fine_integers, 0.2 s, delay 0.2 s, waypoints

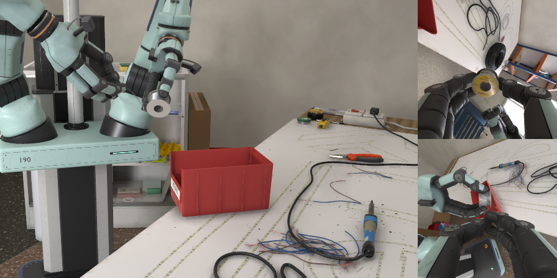R 704 20 329, -13 73 -67, 78 -34 -52, 0, tips 0 -3 174, 15 4 176, -15 6 177. L 698 120 298, 78 -34 -53, 60 19 77, 33, tips 0 27 176, 15 -28 177, -15 -29 178. Camera 1752 -156 520, -90 34 -28, 34 94 3
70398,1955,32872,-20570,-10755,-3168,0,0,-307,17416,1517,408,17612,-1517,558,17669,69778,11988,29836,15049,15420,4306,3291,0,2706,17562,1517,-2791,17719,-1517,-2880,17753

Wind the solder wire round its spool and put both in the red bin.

70484,3571,31963,-20438,-10625,-3480,0,0,1214,16589,1517,-753,17067,-1517,-750,17069,69662,12057,29872,21102,8281,9024,1856,0,1919,17327,1517,-2089,17565,-1517,-2188,17535
